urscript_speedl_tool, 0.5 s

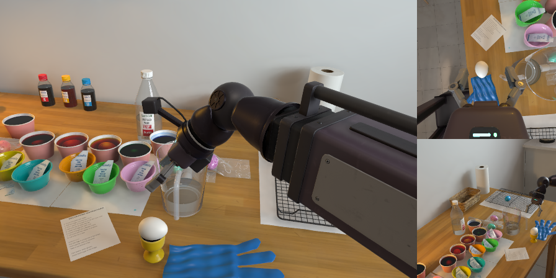R -79 332 456, -63 77 12, 19 0 98, 64. Camera 520, 2 49 87, 100 -5 0

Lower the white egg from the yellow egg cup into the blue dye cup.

speedl(in_tool([0.008, -0.035, 0.007, 0.01, 0.00, -0.03]), a=5)
rq_move(23)
